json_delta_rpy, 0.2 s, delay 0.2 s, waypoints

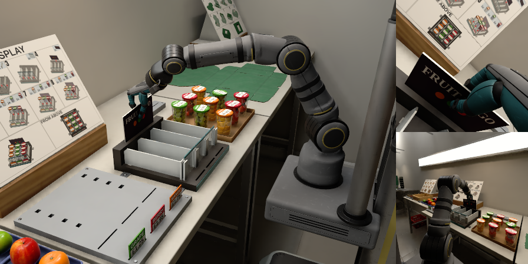R 579 205 928, 6 0 -100, 100 -5 6, 0, tips 13 31 105, 18 42 106, 3 44 105. Base. Camera -15 1096 1401, 36 -82 -45, -91 -41 2

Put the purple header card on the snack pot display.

{"arm": {"position": {"x": 0.7, "y": -4.2, "z": -9.4}, "rotation": {"roll": 2.2, "pitch": 0.3, "yaw": 0.0}, "thumb": {"thumb_x": 1.1, "thumb_y": 6.9, "thumb_z": -2.1}, "index": {"index_x": -0.5, "index_y": -4.5, "index_z": -1.5}, "middle": {"middle_x": 0.2, "middle_y": -0.8, "middle_z": -0.2}}, "base": {"forward": -0.4, "left": 0.3, "turn_left": 0.0}}
